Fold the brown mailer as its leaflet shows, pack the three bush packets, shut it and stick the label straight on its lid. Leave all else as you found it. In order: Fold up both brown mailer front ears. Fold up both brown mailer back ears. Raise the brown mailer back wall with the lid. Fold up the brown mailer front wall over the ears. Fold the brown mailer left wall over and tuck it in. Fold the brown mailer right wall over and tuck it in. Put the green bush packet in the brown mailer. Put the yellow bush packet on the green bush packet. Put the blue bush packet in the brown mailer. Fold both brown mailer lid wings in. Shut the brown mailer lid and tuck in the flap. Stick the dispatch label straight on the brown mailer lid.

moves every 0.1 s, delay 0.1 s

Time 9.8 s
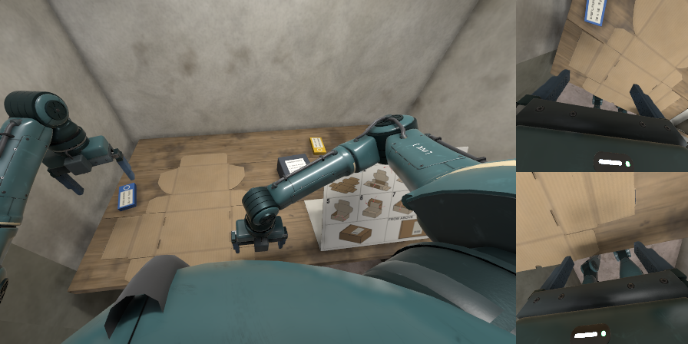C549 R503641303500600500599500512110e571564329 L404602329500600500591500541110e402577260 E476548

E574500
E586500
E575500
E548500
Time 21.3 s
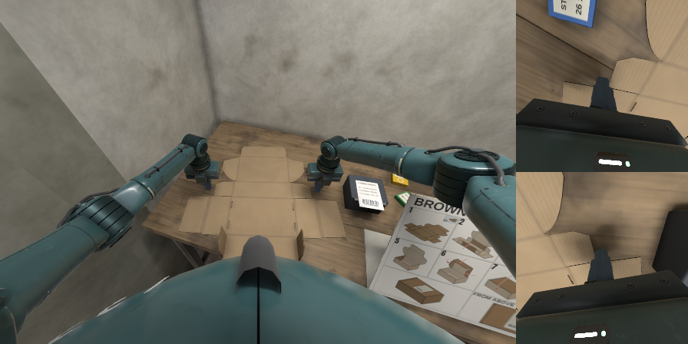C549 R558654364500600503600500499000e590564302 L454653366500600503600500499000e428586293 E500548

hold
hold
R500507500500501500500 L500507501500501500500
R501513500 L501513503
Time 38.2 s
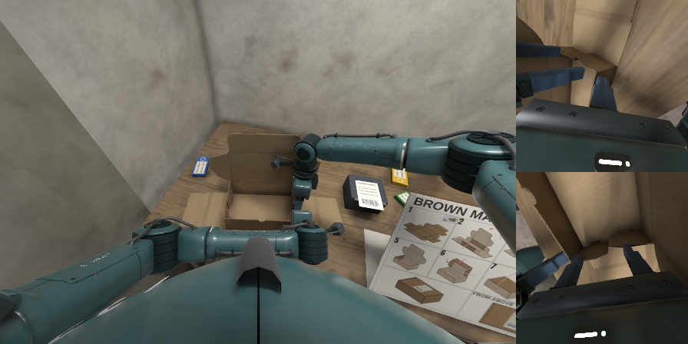C549 R534639339499599488513512598074e591556305 L530641321502581559497559419000e454596286 E500548

R503513496505492500500e504501498
R502513496507497499489e504501498 L496499500
R501512498504499499500e501502499 L483500492
R501511499 L469501483500499499500
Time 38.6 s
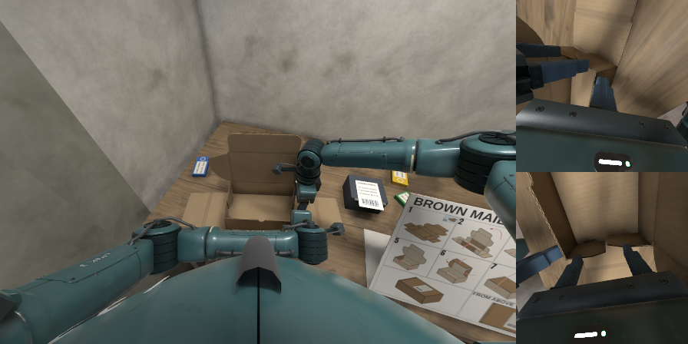C549 R535640339499600499502501600070e594555303 L530641321502581559497559419000e453596286 E500548

R501511502 L459502485499496499500
L454502494497492498500
L452502501495486496500
L452502503493480494500e464501490
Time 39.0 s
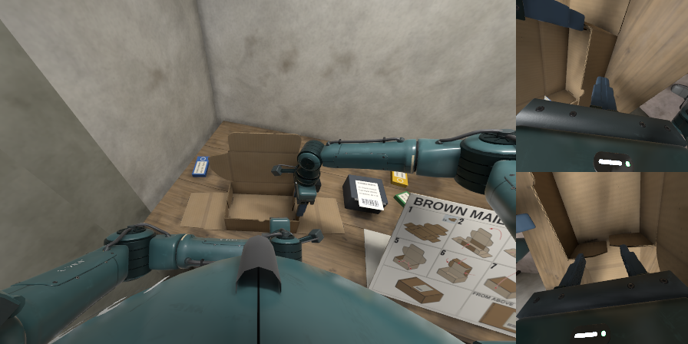C549 R535640339500600498501502600063e594555304 L513641315500582558503558418000e438599283 E500548

L452503503492477493500e466500489
L452503503492477493500
L452502503492477493500
L453502503492477494500
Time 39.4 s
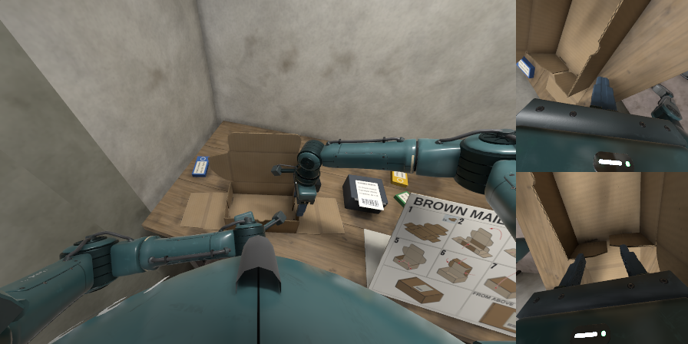C549 R535640339500600498501502600063e594555304 L492642315492588547535547419000e423599278 E500548

L453503505492477494500
L453503507492477493500
L454503511492477493500
L455504515493478493500
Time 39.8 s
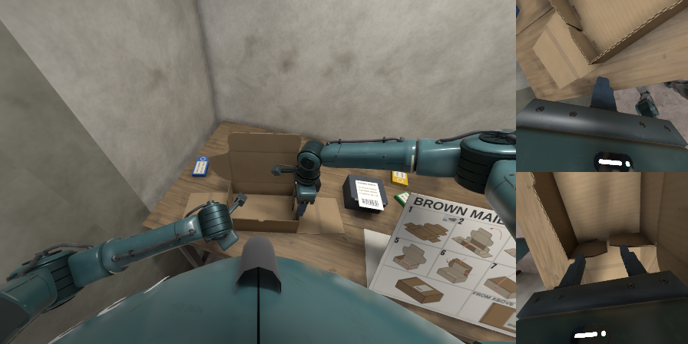C549 R535640339500600498501502600063e594555304 L472643317488594533565532432000e409597270 E500548

L457506521493477493500
L460506526492477494500e487490500
L463506530492477493500
L464507532492477493500
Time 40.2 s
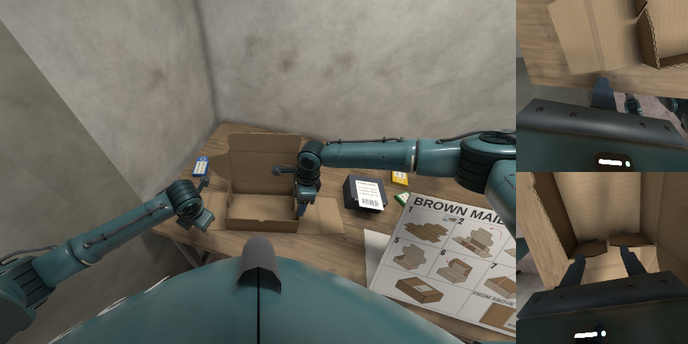C549 R535640339500600498501502600063e594555304 L453645325490598518588518455000e401593267 E500548

L464509532492478493500
L466510532493479494500
L470517529494483495500
L475525524496488496500
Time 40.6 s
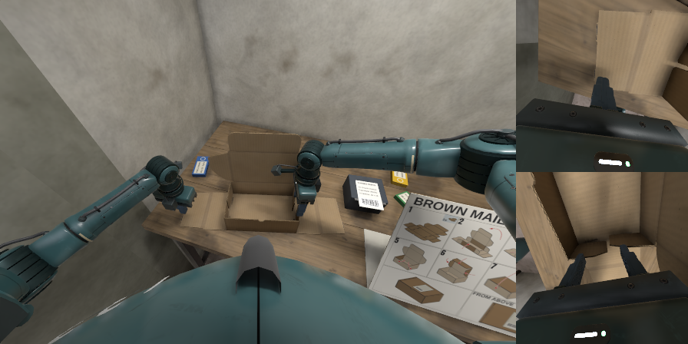C549 R535640339500600498501502600063e594555304 L438648338497600504599504486000e401591271 E500548

L485524514498494498500
L496518505500498500500
L501512502
L501509501
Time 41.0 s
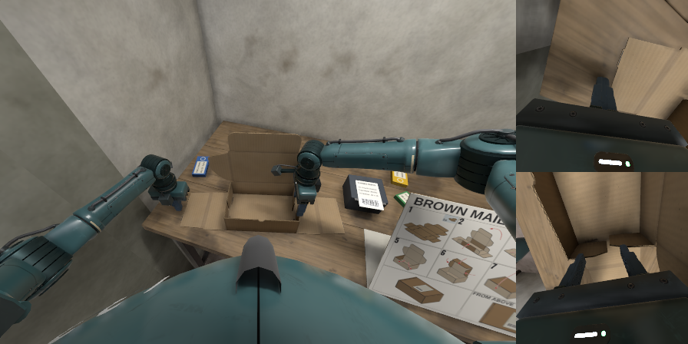C549 R535640338500600498501502600063e594555304 L431657344501600500600499498000e405592274 E500548

hold
hold
L505502503500501501500
L510501505500502500500
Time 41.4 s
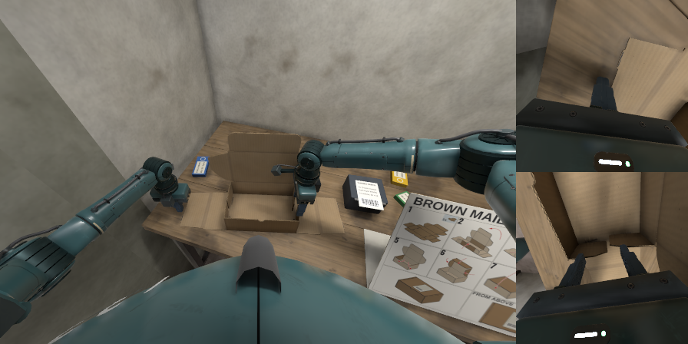C549 R535640339500600498501502600063e594555304 L431658345500600500600500498000e406592274 E500548

L511500505
L506500502
L504497501500500497500
L505493501500500493500
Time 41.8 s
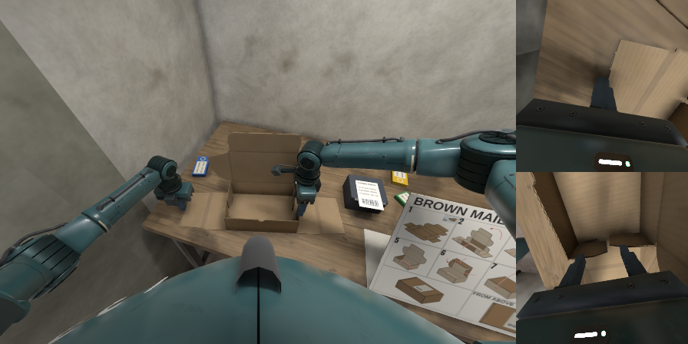C549 R535640339500600498501502600063e594555304 L433658346500600500600500496000e407592276 E500548

L506491501499501487500
L507490501499501482500
L509488501499500480500
L512486500499500479500
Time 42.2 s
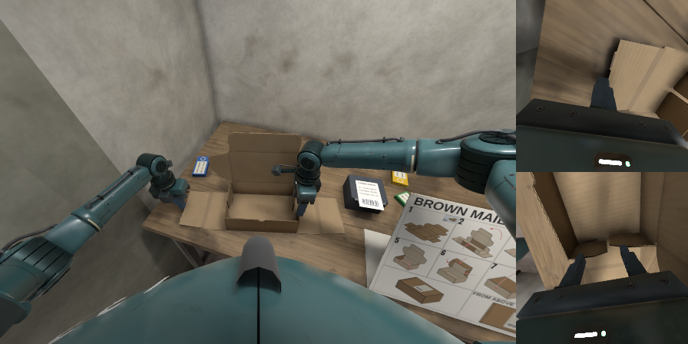C549 R535640339500600498501502600063e594555304 L434654346516599500599484496000e405592274 E500548

L516486500499500480500
L519487500499501481500
L523489500499501486500
R501510503501500500504 L525492499499501491500
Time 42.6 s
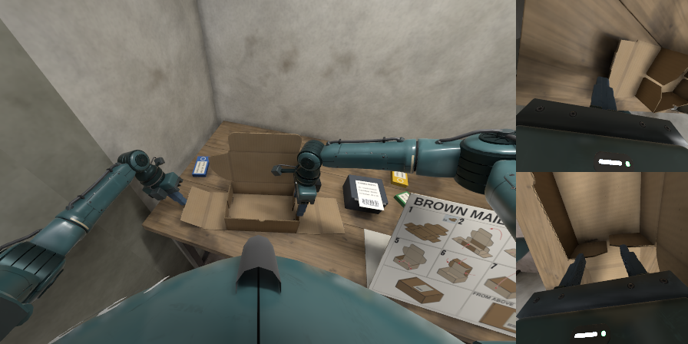C549 R535640339500600498501502600063e594555304 L438647346543590499590457497000e403592272 E500548

L527498499499500496500
R501509502 L524503500500500500500
L517503500500500503500
L515502500500500504514
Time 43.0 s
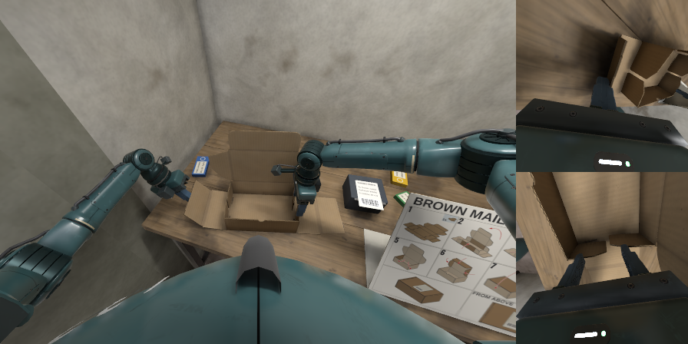C549 R535640339500600499501501600066e594555304 L447645345549587499587451496000e405593272 E500548

L518494500500501504500
L522484500500501503528
L522481499500500502500
L522483499500500501540
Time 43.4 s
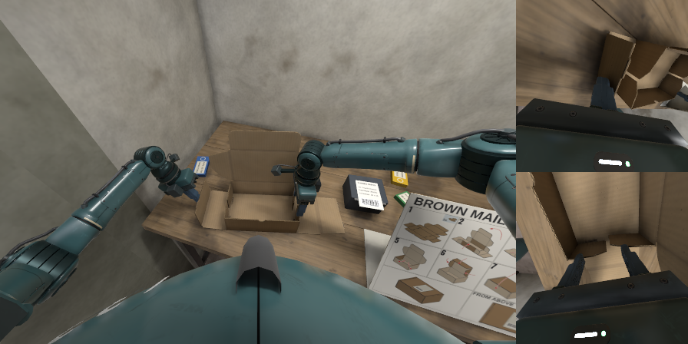C549 R535640339499600499501501600066e594555304 L453642345543590499590457496000e407594274 E500548

L524487500499500499540
L524490500499500497540
L524492500500500496540
L522495500500501496540
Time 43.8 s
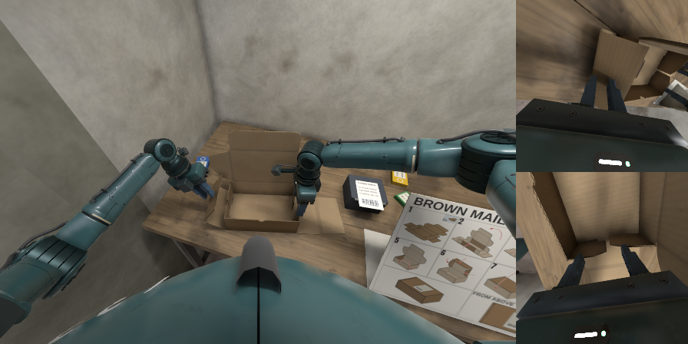C549 R535640339499600499501501600066e594555304 L463635344544590498590456497024e410594276 E500548

L519500500500500496533
L515505500499500496500
L516509500499500497500
L518511500
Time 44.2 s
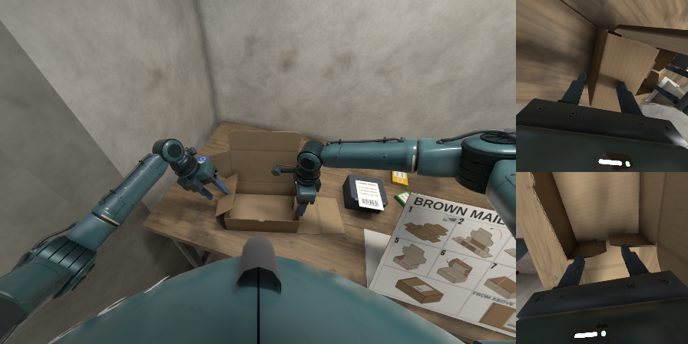C549 R535640339499600499501501600066e594555304 L471634344549587499587451496060e414596277 E500548

L519508500
L519505500
L517503500
L514502500500500501500
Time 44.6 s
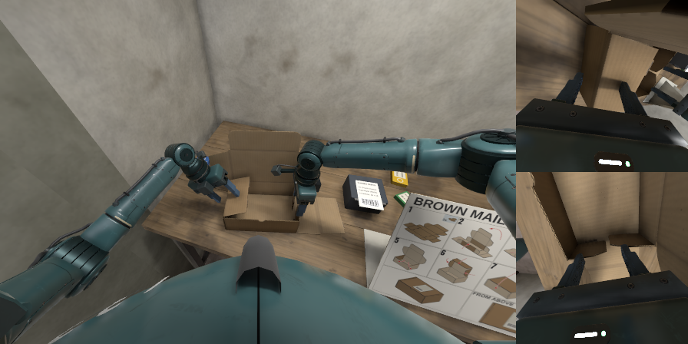C549 R535640339499600499500501600066e594555304 L479637344550587498587450497066e418597278 E500548

L509505501500501508497
L505508501501501515496
L502510501501500518500
L501512501501500518496
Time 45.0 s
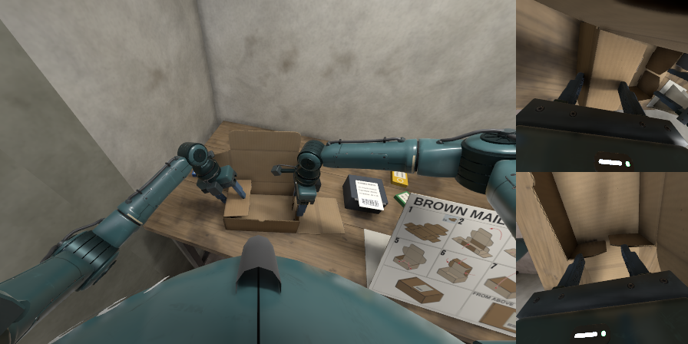C549 R535640339499600499501501600066e594555304 L483639343540592499592460496062e422597281 E500548

L500513501500500518500
L500515501500500517491e513494512
L498515501501500516500
L499516501501500514484
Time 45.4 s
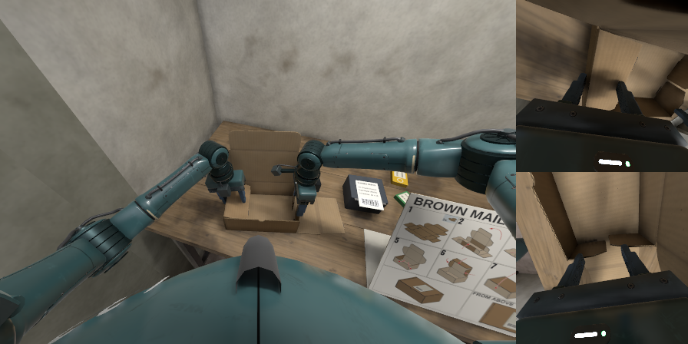C549 R535640339499600499501501600066e594555304 L482643344513599500599487496051e427594286 E500548

L496513501500500509500
L497511501
L499509500
hold
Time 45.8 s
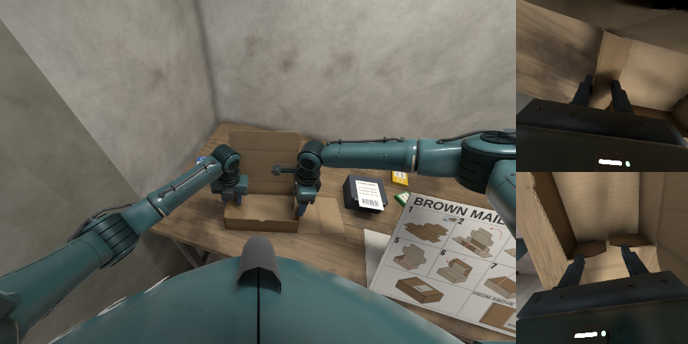C549 R535640339500600499501501600066e594555304 L480646344499600501600501496035e430593288 E500548

hold
hold
L500505503506499499497
L500508504513499499495
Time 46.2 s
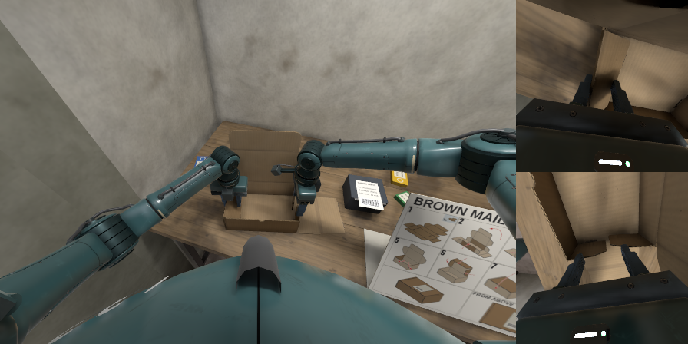C549 R535640339499600499500501600066e594555304 L480647344500600501600500496035e430593287 E500548

L499510505515499499500
L499510506515500499496
L498510506516500500500
L497512507516500499490
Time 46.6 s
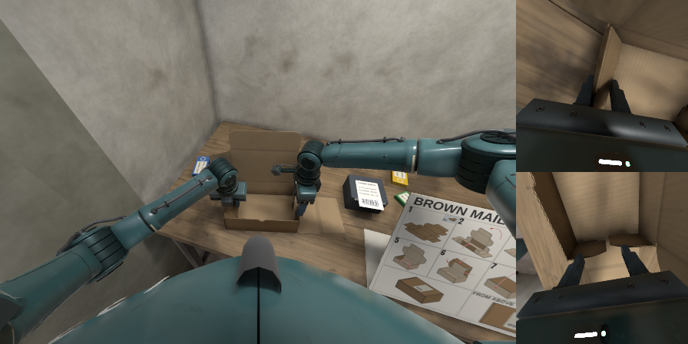C549 R535640339499600499501501600066e594555304 L479650345500598521600500497028e425597282 E500548

L495511506516500499490
L496508506515500500500
L496507505510499500481
hold
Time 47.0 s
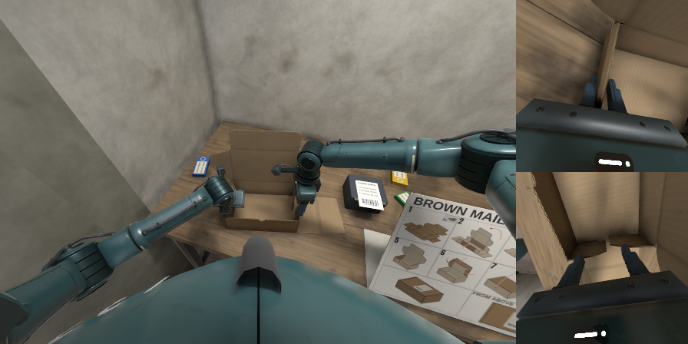C549 R535640339499600499501501600067e594555304 L478652347502590543600500496019e420600275 E500548

hold
hold
hold
hold
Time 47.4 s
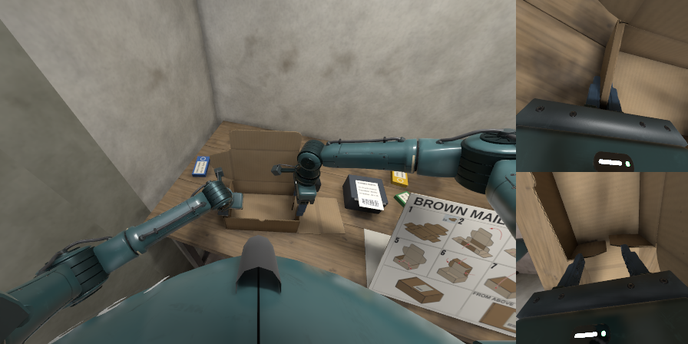C549 R535640339499600499501501600067e594555304 L477652347502589545600500496008e419600274 E500548

hold
L501502503500499500500
hold
hold
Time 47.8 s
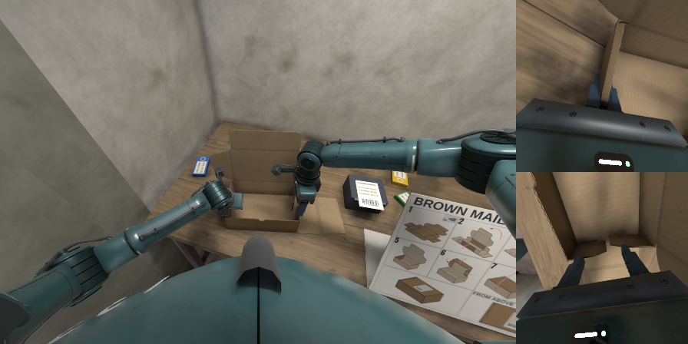C549 R535640339499600499501501600066e594555304 L477652347502589545600500496008e419600274 E500548

L501508503500499500509
L501513503
L501517502
L501518501499499500509
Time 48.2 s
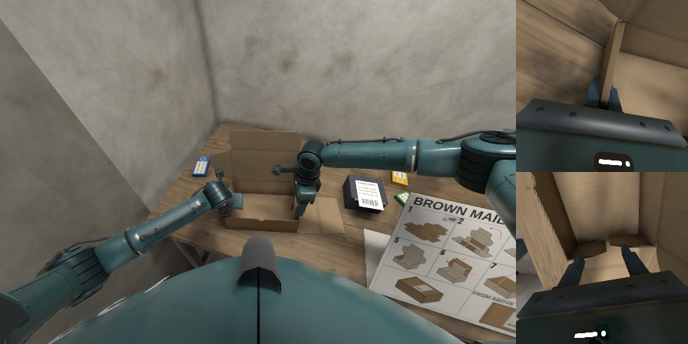C549 R535640339499600499501501600066e594555304 L477653348502589546600500496009e419600274 E500548

L501518501
hold
hold
hold
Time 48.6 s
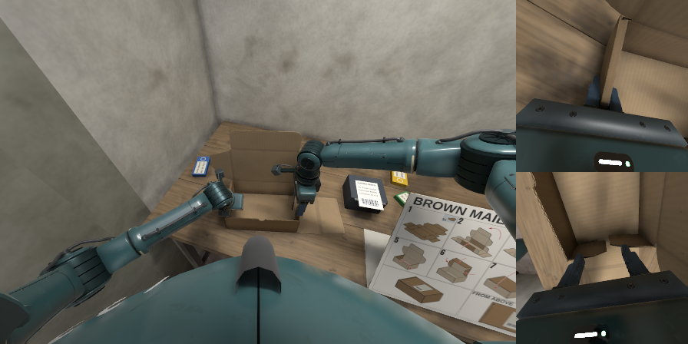C549 R535640340499600499501501600066e594555304 L477654348502589545600500496010e420600274 E500548

hold
L498515502501499505511
L495514502502500510523
L493513502502500513500
L493513502502499513500e511500506
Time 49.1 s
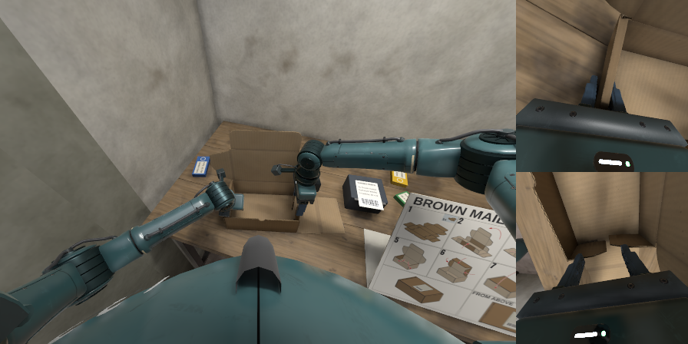C549 R535640339499600499501501600067e594555304 L476654348497589545600506496023e421600275 E500548

L495513502502499509500
hold
hold
L499512502
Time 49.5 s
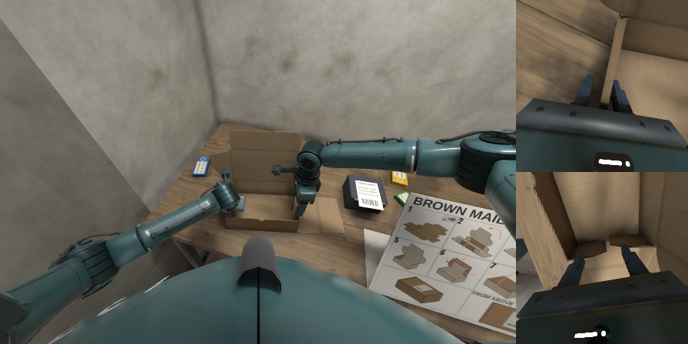C549 R535640340499600499501501600067e594555304 L475654348488589545599516495033e422600277 E500548

L499506502
L499500502
L499499502
hold
L499501502
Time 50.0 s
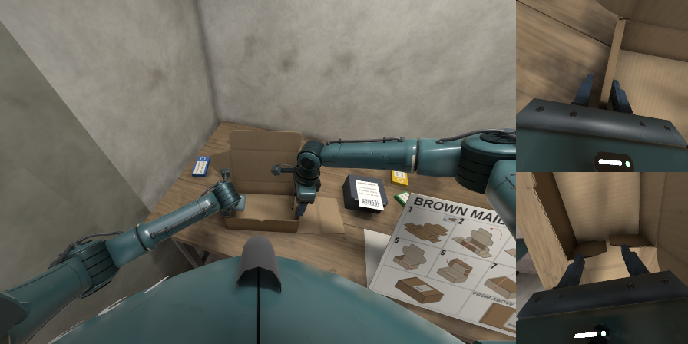C549 R535640339499600499501501600066e594555304 L475653347487588545598517496033e422599277 E500548

hold
L499502502501499501500
hold
L500501501500499500489
